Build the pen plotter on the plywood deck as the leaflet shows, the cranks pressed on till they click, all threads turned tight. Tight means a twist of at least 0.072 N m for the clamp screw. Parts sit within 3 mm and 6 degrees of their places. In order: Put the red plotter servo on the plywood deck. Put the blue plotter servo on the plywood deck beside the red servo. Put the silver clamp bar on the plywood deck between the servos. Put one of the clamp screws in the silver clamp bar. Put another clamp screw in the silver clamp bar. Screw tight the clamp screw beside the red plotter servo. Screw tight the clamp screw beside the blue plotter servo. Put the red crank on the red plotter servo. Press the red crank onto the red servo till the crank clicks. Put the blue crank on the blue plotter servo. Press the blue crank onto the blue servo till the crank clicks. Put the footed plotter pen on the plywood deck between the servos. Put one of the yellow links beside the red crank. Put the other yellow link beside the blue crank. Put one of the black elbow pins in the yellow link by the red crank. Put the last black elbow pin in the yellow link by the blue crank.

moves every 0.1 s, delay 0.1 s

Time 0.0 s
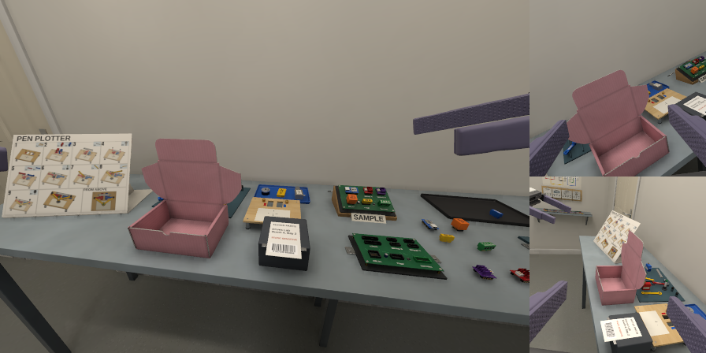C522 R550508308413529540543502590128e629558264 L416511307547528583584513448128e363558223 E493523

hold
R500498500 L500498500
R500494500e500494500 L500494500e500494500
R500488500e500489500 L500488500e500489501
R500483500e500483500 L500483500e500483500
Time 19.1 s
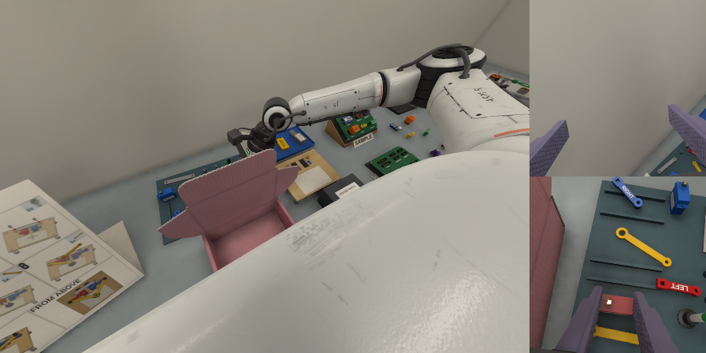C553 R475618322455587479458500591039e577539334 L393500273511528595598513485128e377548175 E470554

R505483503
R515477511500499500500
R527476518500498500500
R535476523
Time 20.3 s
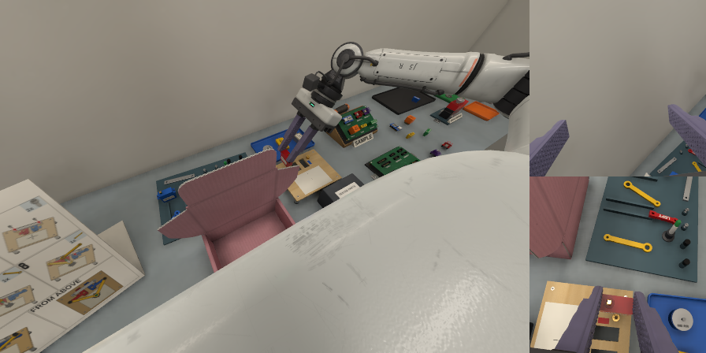C553 R520602347456586476453500588039e607535316 L393500273511528595598513485128e377548175 E470554

R518516505
R507512502500499500500
hold
R500500500501500500500
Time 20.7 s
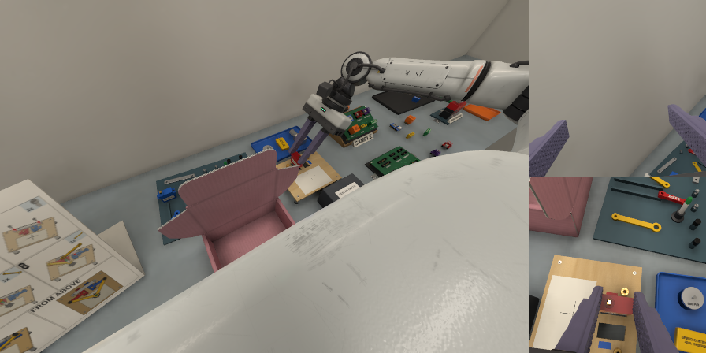C553 R523606348456586476452500588039e609536315 L393500273511528595598513485128e377548175 E470554

hold
hold
R500505501
R501511501
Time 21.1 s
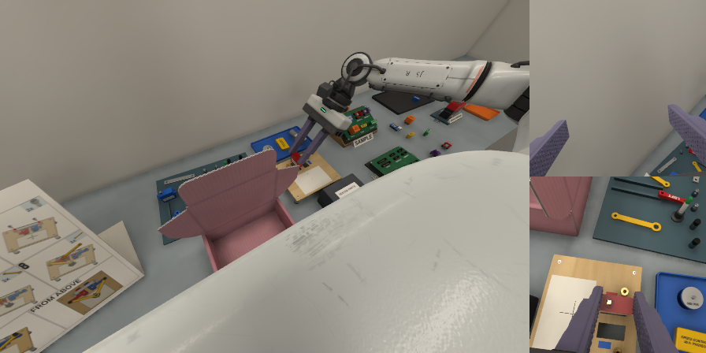C553 R523608348456587476452500588039e609536315 L393500273511528595598513485128e377548175 E470554

R501511500
R500508500
hold
hold
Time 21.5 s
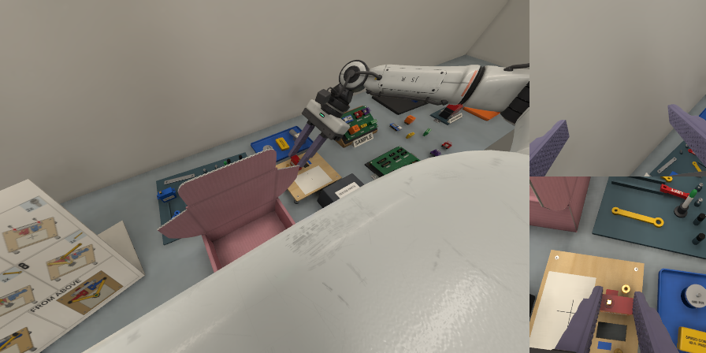C553 R523611348456587476452500588039e608537315 L393500273511528595598513485128e377548175 E470554

hold
hold
R500502500500500500500
R500504500
hold
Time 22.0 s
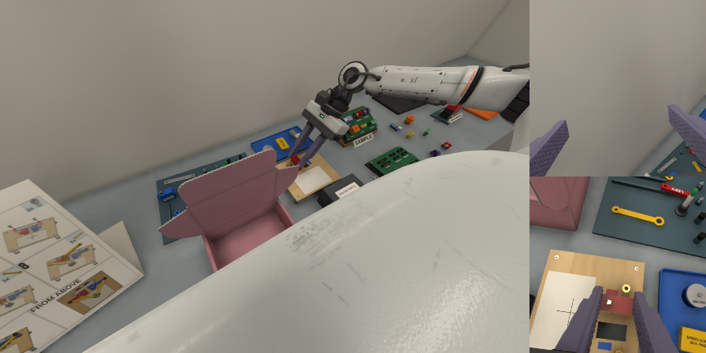C553 R523611348456587476452500588039e608537316 L393500273511528595598513485128e377548175 E470554

hold
hold
R500505500
R500511500
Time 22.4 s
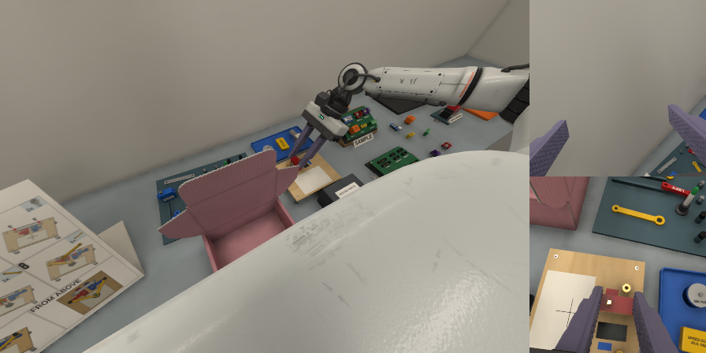C553 R523613348456587476452500588039e608537316 L393500273511528595598513485128e377548175 E470554

R500511500e498499503
R500507500
R500503501
R500502500
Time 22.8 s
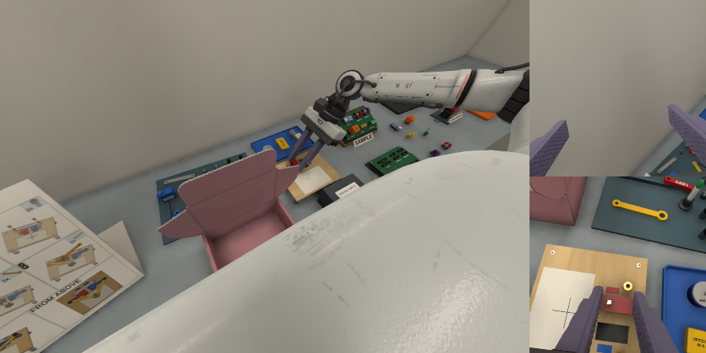C553 R523616348456587476452500588039e607537316 L393500273511528595598513485128e377548175 E470554

hold
hold
R500500500500500500510
R500500500500500500509
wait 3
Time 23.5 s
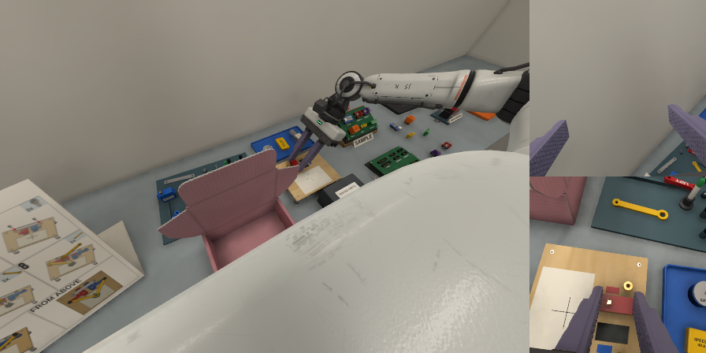C553 R523616348456587476452500588048e607537316 L393500273511528595598513485128e377548175 E470554

hold
R500498500
R497490500500501500500
R492481499500504500500
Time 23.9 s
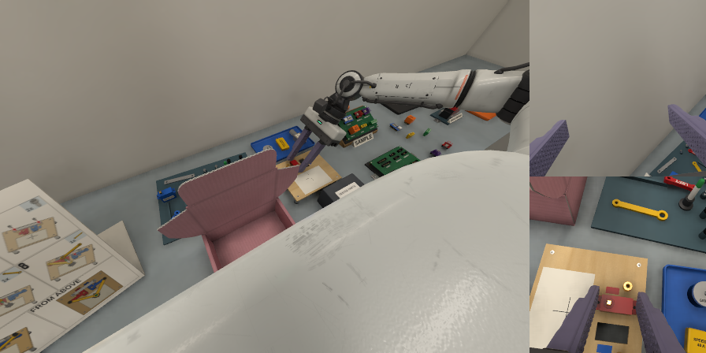C553 R523614348456587476452500588048e607537316 L393500273511528595598513485128e377548175 E470554

R481475498500509499503
R469473496501514499504
R463474495501517498500
R463476495500518498506
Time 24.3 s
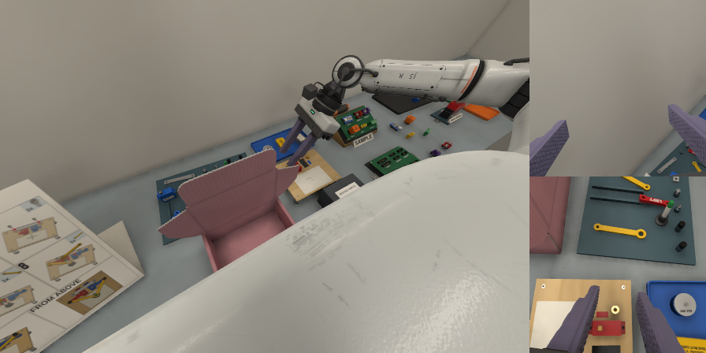C553 R509602346455588487473500596054e606535318 L393500273511528595598513485128e377548175 E470554

R463478495500518499500
R463480495500518499500e480490515
R463482494500518498500
R462484494500518498505
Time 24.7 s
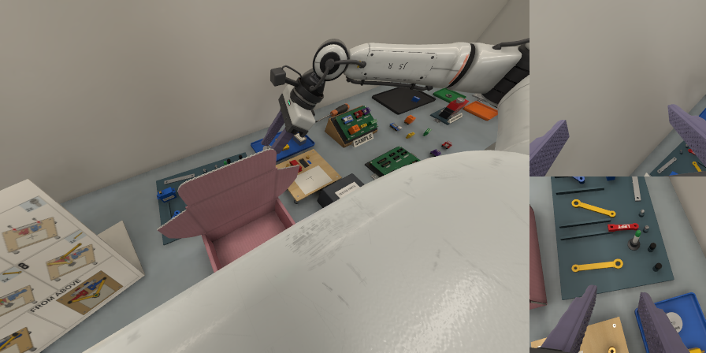C553 R495595344455589498496500600054e598531324 L393500273510528595598513485128e377548175 E470554

R462488493500518499500
R462492493500518499500
R462495492499518498500
R461499490499518498500
